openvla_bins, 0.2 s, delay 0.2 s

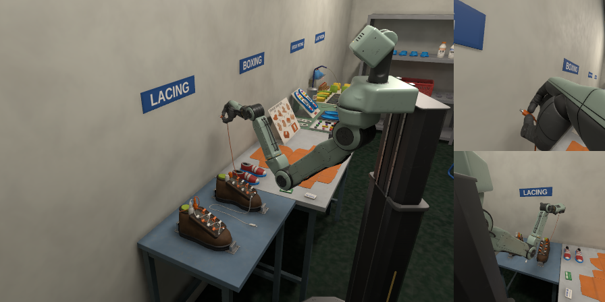R -21 -178 1717, -59 49 65, -3 -81 58, 0, tips 23 43 130, 25 67 130, 8 54 76, -14 52 67. Base. Camera 1002, -1 -90 -43

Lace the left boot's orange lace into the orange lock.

124 139 93 150 123 110 0 128 128 128 128 128 128 128 128 128 128 128 128 128 128 128
